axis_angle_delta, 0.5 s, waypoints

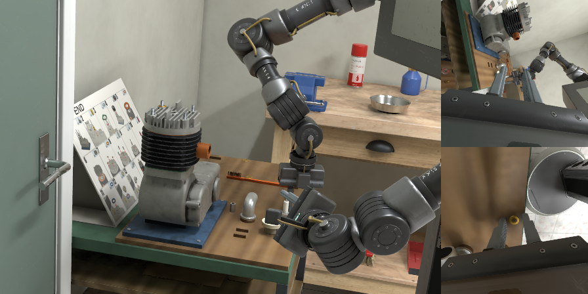R 277 -194 824, 0 1 -100, -95 30 0, 30. L 536 225 1031, 1 -100 -9, -53 -8 84, 30. Base. Camera 1110 1360 1542, -35 -89 -31, -94 34 8

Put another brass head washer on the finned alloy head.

right position: 0.0 0.0 -0.1; gripper: 1.3
left position: 0.0 0.0 0.0
base: 0.0 0.0 0.0
